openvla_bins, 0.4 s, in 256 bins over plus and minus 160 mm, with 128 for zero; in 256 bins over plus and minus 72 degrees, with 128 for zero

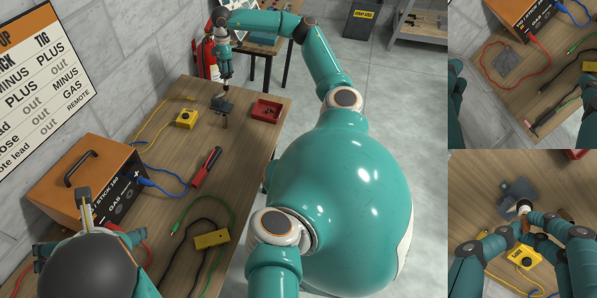R 0 -306 1093, 4 63 78, 46 68 -57, 0, tips 0 -6 144, 12 12 146, -12 1 144. L -207 152 424, -42 19 89, 89 -10 44, 126, tips 0 75 145, 12 -74 147, -12 -74 147. Base. Camera 840, -3 -63 -78

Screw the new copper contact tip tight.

130 125 131 131 185 199 0 128 128 128 128 128 128 128 128 128 128 128 128 128 128 128 255 128 128 128 128 128 128 128 128 128 128 128 128
